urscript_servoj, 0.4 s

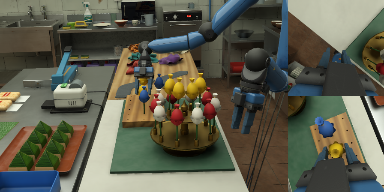R joints 3 39 44 30 -81 -87, 665 -133 131, 8 50 -86, 99 -17 -1, 54. L joints 52 1 122 6 -109 -19, 333 502 218, 21 12 -97, 50 -87 0, 38. Torso joints 842. Base. Camera 605 1625 738, 3 -94 -34, -100 -2 -4
servoj([0.0491, 0.6797, 0.7766, 0.5298, -1.4168, -1.5193]) # right
rq_move(108) # right
servoj([0.9007, 0.0188, 2.1236, 0.0972, -1.9111, -0.3358]) # left
rq_move(153) # left
set_torso([0.842])
set_base([0.000, 0.000, 0.0000])

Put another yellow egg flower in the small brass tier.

servoj([0.0496, 0.6816, 0.7660, 0.5292, -1.4061, -1.5233]) # right
rq_move(140) # right
servoj([0.8997, 0.0192, 2.1229, 0.0967, -1.9110, -0.3351]) # left
set_base([0.000, 0.000, 0.0001])
